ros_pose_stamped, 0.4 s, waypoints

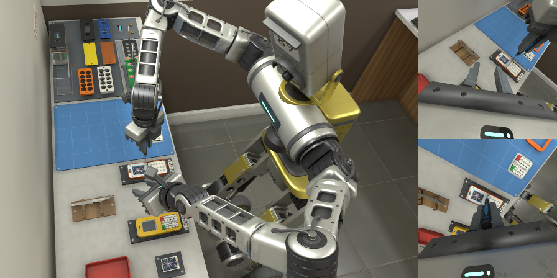R 416 -110 108, 0 0 -100, -82 -57 0, 16. L 461 42 139, 37 -67 -64, -88 -48 0, 34. Base. Camera 572 534 1006, -30 -54 -78, -93 34 12
right_pose: {position: {x: 0.4157, y: -0.1100, z: 0.1080}, orientation: {x: 0.887, y: -0.461, z: -0.001, w: 0.001}}
right_gripper: {position: 0.0157}
left_pose: {position: {x: 0.4608, y: 0.0423, z: 0.1389}, orientation: {x: 0.781, y: -0.461, z: 0.363, w: 0.214}}
left_gripper: {position: 0.0342}
base: {forward: 0.0000, left: 0.0000, turn_left: 0.000}

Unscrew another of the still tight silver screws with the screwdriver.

right_pose: {position: {x: 0.4145, y: -0.1115, z: 0.1071}, orientation: {x: 1.000, y: -0.008, z: -0.002, w: -0.001}}
right_gripper: {position: 0.0003}
left_pose: {position: {x: 0.4612, y: 0.0417, z: 0.1395}, orientation: {x: 0.779, y: -0.460, z: 0.366, w: 0.217}}
